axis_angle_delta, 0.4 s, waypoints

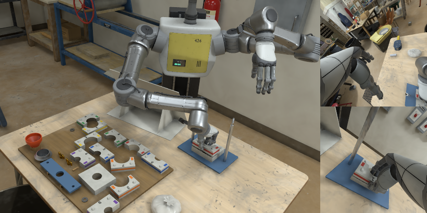R 515 71 69, -5 2 -100, -70 71 4, 25, tips 15 30 134, 25 71 136, 6 72 135, -11 46 60. L 621 195 463, 0 0 -100, -100 0 0, 104, tips 9 10 133, 25 -112 135, 6 -113 135, -11 -113 131. Base. Camera 1613 -204 953, -85 4 -52, 2 100 6

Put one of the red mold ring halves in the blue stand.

right position: -0.1 0.0 -1.0; rotation: -0.67 0.74 0.04 0.1; gripper: 1.0; thumb: 0.2 1.9 -0.5; index: -0.1 -0.9 -0.3; middle: -0.1 -1.1 -0.5; ring: 0.0 0.0 0.0
left position: 0.0 0.0 0.0; rotation: 0.99 -0.11 -0.07 0.1
base: 0.0 0.0 0.0
